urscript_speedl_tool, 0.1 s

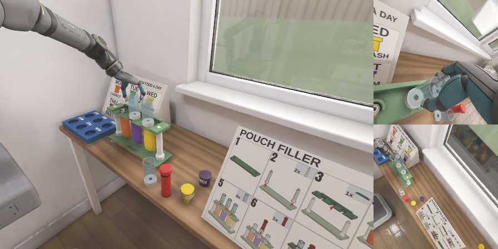R -199 290 680, -1 100 1, 100 1 5, 38, tips 13 12 104, 17 62 105, 3 62 105. Base. Camera 532, 2 51 86, 100 -4 0

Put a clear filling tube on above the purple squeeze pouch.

speedl(in_tool([-0.003, 0.002, 0.000, 0.02, 0.07, 1.86]), a=5)
rq_move(183)
set_thumb([0.000, 0.000, 0.000])
set_index([0.000, 0.000, 0.000])
set_middle([0.000, 0.000, 0.000])
set_base([0.000, 0.000, 0.00])
